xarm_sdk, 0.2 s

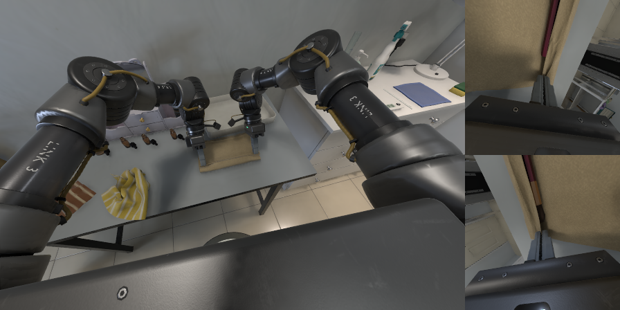R 487 -183 25, -57 -3 -82, 82 4 -57, 2. L 471 41 25, -57 -3 -82, -82 -4 58, 1. Base. Head -11 55. Camera 120 -14 560, 56 -11 -82, -19 -98 0
right.set_servo_cartesian([486.5, -183.2, 24.6, -145.3, 0.1, 93.0])
right.set_gripper_position(17)
left.set_servo_cartesian([470.6, 40.7, 24.6, 144.9, -0.1, -87.1])
left.set_gripper_position(11)
base.move(0.0, 0.0, 0.0)
head.move(-10.8, 55.4)

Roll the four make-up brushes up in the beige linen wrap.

right.set_servo_cartesian([488.2, -182.8, 21.5, -145.3, 0.2, 93.1])
right.set_gripper_position(71)
left.set_servo_cartesian([472.6, 41.2, 21.0, 144.8, 0.0, -87.2])
left.set_gripper_position(127)
base.move(-0.1, 0.0, 0.0)
